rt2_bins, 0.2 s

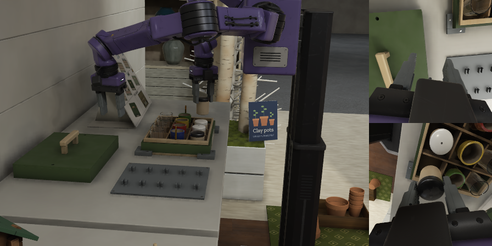R 264 -13 128, 0 -1 -100, 88 47 -1, 46. L 528 287 149, -6 -16 -98, -96 28 1, 51. Base. Camera 174 1701 533, 9 -96 -28, -100 -10 2

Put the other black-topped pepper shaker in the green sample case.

0 128 128 125 128 128 128 145 161 141 120 137 125 145 116 128 128 128
